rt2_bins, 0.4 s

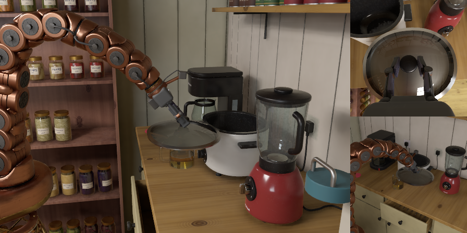R 533 -363 243, 55 -29 -78, -48 -88 0, 42. Camera -119 -1235 588, 55 78 -29, 81 -58 -1

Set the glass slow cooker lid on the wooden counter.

0 128 91 68 128 128 128 166
